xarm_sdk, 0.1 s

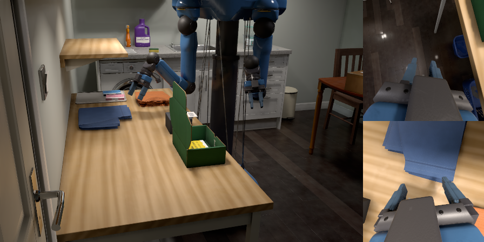R 355 -446 109, 39 -35 -85, -64 -77 2, 94. L 454 209 133, 54 19 -82, 14 -98 -14, 35. Base. Camera 2074 179 626, -92 -19 -34, -21 98 1
right.set_servo_cartesian([354.8, -445.6, 108.8, 178.7, -31.4, -39.1])
right.set_gripper_position(847)
left.set_servo_cartesian([453.8, 208.9, 132.9, -170.1, -33.6, 2.3])
left.set_gripper_position(320)
base.move(0.0, 0.0, 0.0)

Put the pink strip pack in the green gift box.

right.set_servo_cartesian([309.7, -494.6, 104.5, 177.1, -31.8, -44.8])
base.move(0.0, -0.1, 0.0)
